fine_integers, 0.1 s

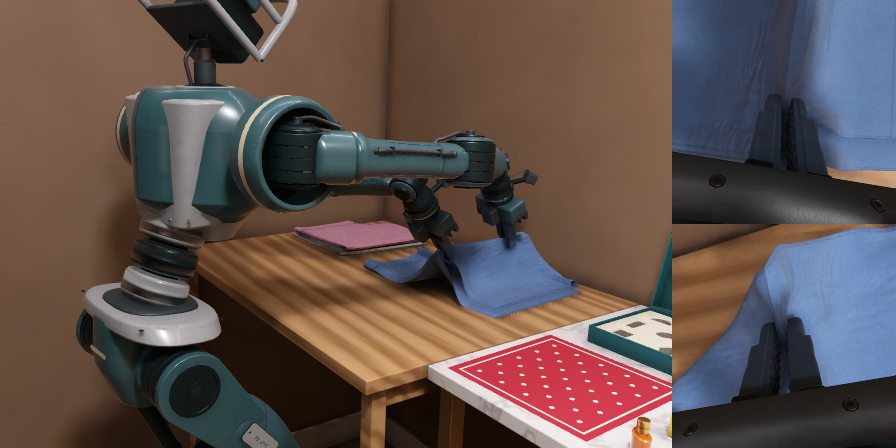R 700 -185 853, 46 4 -89, -14 -98 -12, 9. L 518 -155 851, 62 -1 -79, -13 -99 -9, 6. Base. Camera -562 -1023 1227, 64 73 -23, 75 -66 2
69992,-18519,85284,-29638,2500,-7138,852,51830,-15530,85119,-29172,2428,-10065,648,0,0,0

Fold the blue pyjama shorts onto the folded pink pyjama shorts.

70075,-18031,86829,-29391,2558,-7213,510,51832,-15089,86732,-28957,2574,-10067,455,2,-1,1
